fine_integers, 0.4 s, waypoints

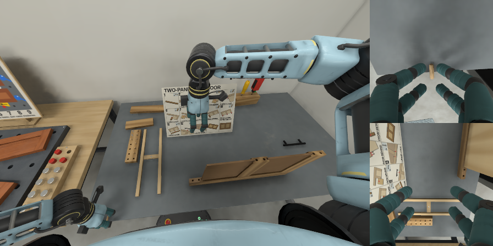R 417 -77 305, 0 0 -100, -100 -1 0, 56, tips 19 -36 131, 19 36 131, -19 36 131, -19 -36 131. L 168 317 28, -13 1 -99, -9 -100 0, 14, tips 18 15 131, 19 -16 131, -19 -15 131, -19 15 131. Base. Camera 128 -7 663, 62 -7 -78, -10 -99 0
41710,-7703,30482,-22369,22057,52,5583,1861,-3605,13127,1857,3598,13082,-1857,3600,13125,-1857,-3617,13136,16755,31685,2829,-31230,1386,1994,1428,1846,1494,13070,1857,-1554,13097,-1857,-1533,13097,-1857,1527,13100,0,0,0

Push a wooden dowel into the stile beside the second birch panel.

41691,-7700,30492,-22357,22045,71,5625,1861,-3620,13128,1857,3557,13076,-1857,3599,13130,-1857,-3616,13133,14202,31668,2782,-31321,545,1323,1466,1845,1489,13069,1857,-1544,13094,-1857,-1517,13111,-1857,1522,13113,-5,-21,-1
